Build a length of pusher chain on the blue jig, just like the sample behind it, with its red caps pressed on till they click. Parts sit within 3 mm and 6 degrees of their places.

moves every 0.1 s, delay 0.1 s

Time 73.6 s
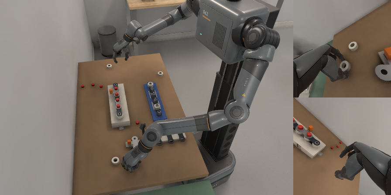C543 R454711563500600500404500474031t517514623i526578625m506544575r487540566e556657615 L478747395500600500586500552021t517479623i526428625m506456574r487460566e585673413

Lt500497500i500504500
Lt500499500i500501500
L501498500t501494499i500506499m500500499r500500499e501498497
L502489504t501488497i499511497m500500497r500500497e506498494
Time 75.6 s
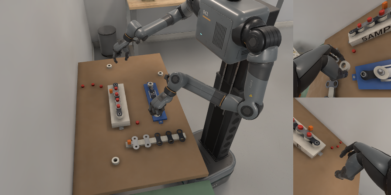C543 R454711563500600500404500474031t517514623i526578625m506544575r487540566e556657615 L510729465500600500586500552017t516476623i526431624m506455564r486458557e608685430

L508500520500500500500
L504501510
hold
hold
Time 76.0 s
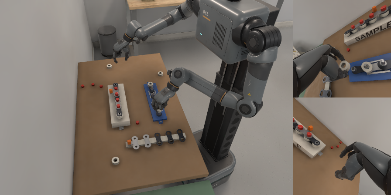C543 R454711563500600500404500474031t517514623i526578625m506544575r487540566e556657615 L513729472500600500585501552017t516476623i526431624m506455564r486458557e609687434

hold
L500505505
L499511510
L499513508
L499513504
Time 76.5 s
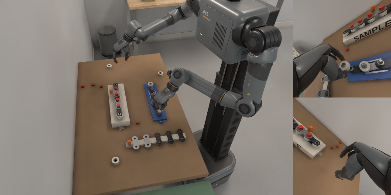C543 R454711563500600500404500474031t517514623i526578625m506544575r487540566e556657615 L513731474500600500585500552017t516476623i526431624m506455564r486458557e609687436

L500513501
L500513500
L500511500
L500508500
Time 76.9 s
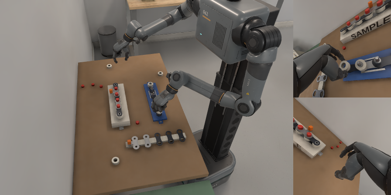C543 R454711563500600500404500474031t517514623i526578625m506544575r487540566e556657615 L513737475500600500585500552017t516476623i526431624m506455564r486458557e608687437

L500505500
hold
hold
Lt505485497r500499499
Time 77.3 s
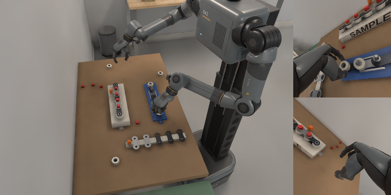C543 R454711563500600500404500474031t517514623i526578625m506544575r487540566e556657615 L513739476500600500585500552017t516476623i526431624m506455564r486458557e608687437

hold
L500503499
L500507499e498500497
L500507500
